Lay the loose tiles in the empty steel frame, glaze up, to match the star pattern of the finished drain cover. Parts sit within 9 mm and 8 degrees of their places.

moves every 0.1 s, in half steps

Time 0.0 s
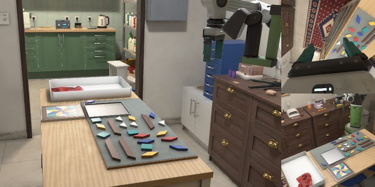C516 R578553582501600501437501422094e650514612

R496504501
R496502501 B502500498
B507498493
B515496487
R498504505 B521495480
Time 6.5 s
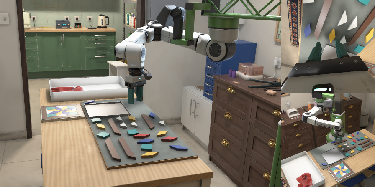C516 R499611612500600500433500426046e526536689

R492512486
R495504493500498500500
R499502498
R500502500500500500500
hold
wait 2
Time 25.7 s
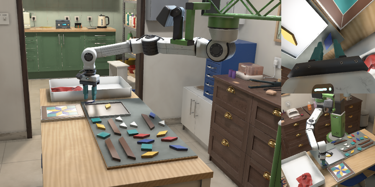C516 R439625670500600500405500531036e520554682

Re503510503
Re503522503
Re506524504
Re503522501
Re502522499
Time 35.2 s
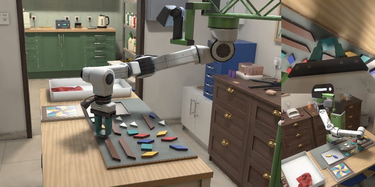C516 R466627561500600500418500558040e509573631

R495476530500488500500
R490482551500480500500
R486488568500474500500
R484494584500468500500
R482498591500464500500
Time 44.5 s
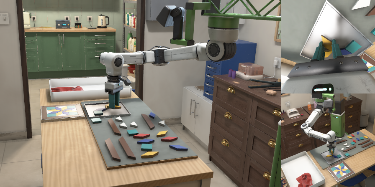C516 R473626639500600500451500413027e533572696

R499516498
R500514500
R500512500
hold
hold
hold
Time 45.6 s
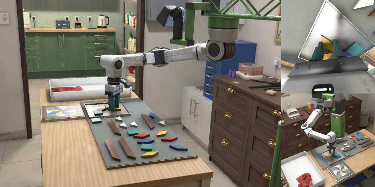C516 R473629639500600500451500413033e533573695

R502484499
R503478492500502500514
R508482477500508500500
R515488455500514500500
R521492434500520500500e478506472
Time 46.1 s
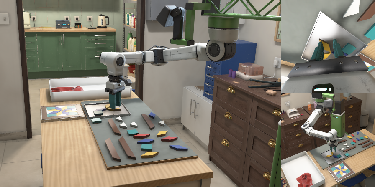C516 R475624632500600500444500417035e532571694

R529496415500526500500e471512460
R534498402500532500500e466508451
R537500397500534500500e462506442
R537502397500534500500e464512437
R537502397500534500500
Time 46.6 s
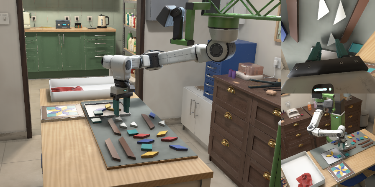C516 R484623606499600500422500437047e523575680

R536502395500532500500
R536502395500532500500e461480429
R536502395498534501500e463478424
R534502402500532500500
R530506413499528498500
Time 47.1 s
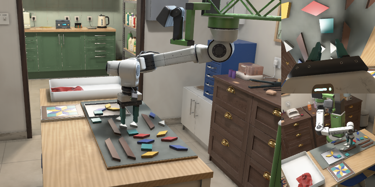C516 R493623578500600501407500463047e513574660

R524510430498522501500
R515512451498516501500
R510512470500510500500
hold
R503504497
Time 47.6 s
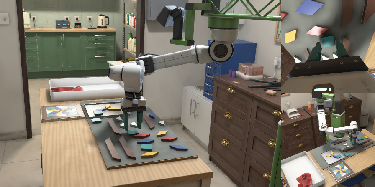C516 R496625569500600501404500473047e511575649

hold
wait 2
R500516500
R500528500498502501489
R500526500
R500514500
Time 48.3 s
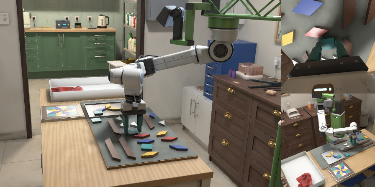C516 R496629569500600500403500474045e512577650

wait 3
R500504500500500500496
hold
hold
R500488500
R499472503
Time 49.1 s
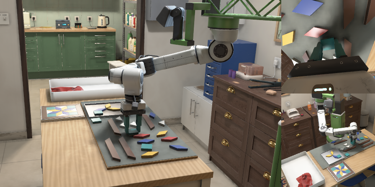C516 R496628569500600500403500474040e512577650

R496466512
R492474529
R486482551e507494540
R480488568
R477494582
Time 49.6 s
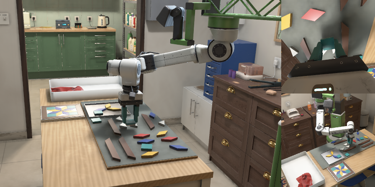C516 R492622581500600499403499474040e513574659

R475498589
R474500592
R472502593
R475502594
R475502594e533496562
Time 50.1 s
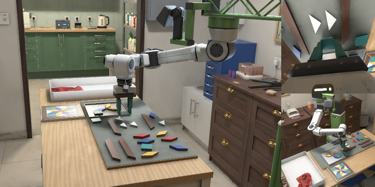C516 R486621606500600499403500474040e521573679

R472500593e536500557
R474502590e534494553
R477506582e531492546
R479510573
R485514553
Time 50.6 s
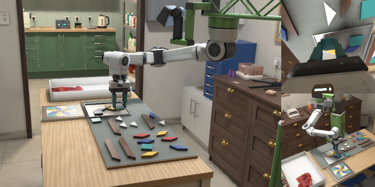C516 R480622628500600499403500474040e530573692

R490516534
R496512517
R499506507
hold
hold
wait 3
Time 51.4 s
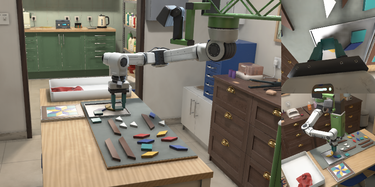C516 R479624632500600500403500474040e533573694

R502506499
R501510497
R499512498
R500512500502500499500
R500514500
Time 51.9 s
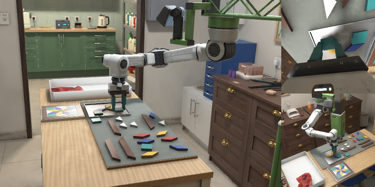C516 R479627632500600500403500474040e533574694

R500514500
R500512500
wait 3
R502502499500500500510
R502502499500500500506
hold
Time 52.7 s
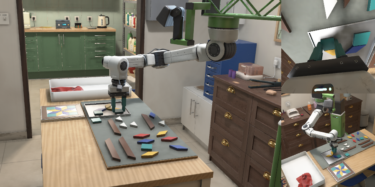C516 R479628631500600500403500474040e533575694

hold
R500502500
hold
hold
hold
R500496500
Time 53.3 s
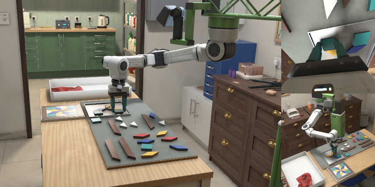C516 R479628632500600500403500474046e533575694

R500486500
R507480495500500500485
R518482486
R533486474
R548492459500502500500
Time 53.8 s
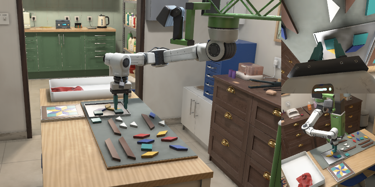C516 R481624629500600500403500474038e532573694

R563496447500504500500e493510488
R571500441500504500500e489498487
R576500437500504500500e481482484
R578500437499504498500e478488477
R573504439499504498500
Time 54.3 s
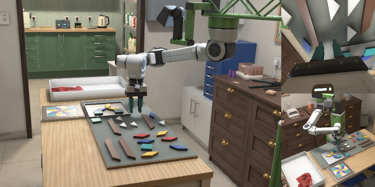C516 R501623612500600500402500478031e529573690

R567508445
R554510457500502500500
R536512471
R521510483
R510508492
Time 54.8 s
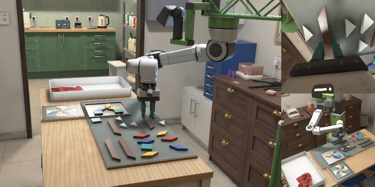C516 R514625602500600501402500480031e525576683

R503504497
hold
hold
hold
Re504512499
Re509532494
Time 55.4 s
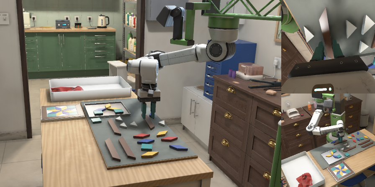C516 R514625602500600500402500480031e525577683

Re512542491
Re510536492
hold
hold
hold
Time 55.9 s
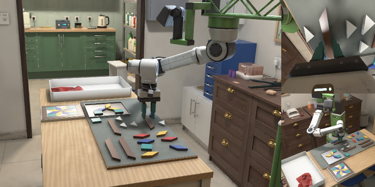C516 R514625602500600500402500480031e527584681

R502516499500502500500e497488503
R502526499500504500488e495478509
R500522500e493474509
R500512500e493478505
Re495484504
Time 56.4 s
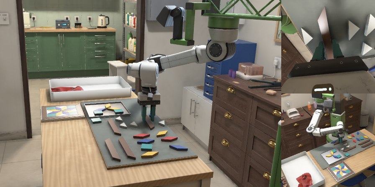C516 R514629602500600500402500481024e526581683

hold
hold
hold
hold
R500486500
R498470501e488464503
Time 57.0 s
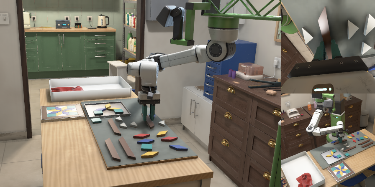C516 R514627602500600500402500481023e526579683

R487468505e486444508
R473474513e493450514
R451482524499498498500e502470516
R435488530
R420494536500498500500
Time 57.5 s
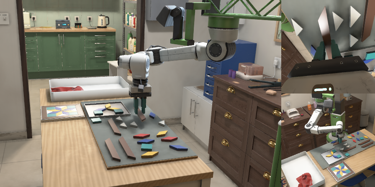C516 R504621606501600500402501480023e525570686

R412498539501498502500
R409500541501498502500
R409502541
R409502541500496500500
R409502541
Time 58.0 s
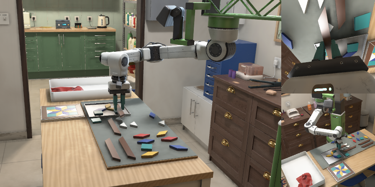C516 R477621619501600500403501477023e524566687

R410500540499498503500e487492484
R410500540499498503500
R409502541501496502500
R410502540
R420506536501498502500
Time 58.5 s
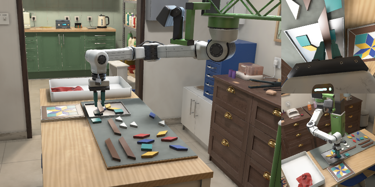C516 R453621630501600500403501475023e520563680

R430508530
R448512521501498502500
R467514513
R481512507
R493506503
